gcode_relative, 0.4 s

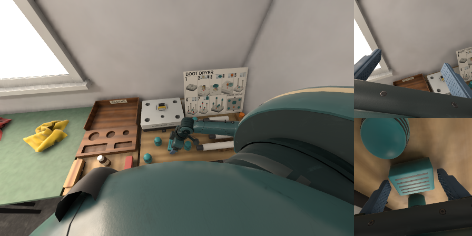R 372 -186 802, 21 25 -95, -77 64 0, 86. L 424 144 1419, 80 -57 -18, -59 -71 -38, 110. Base. Head -32 50. Camera 95 -40 1419, 54 -33 -77, -52 -85 0

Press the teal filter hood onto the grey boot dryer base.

T1 G91 G1 X0.3 Y0.0 Z-0.5 A0.0 B0.0 C0.0 S55.4
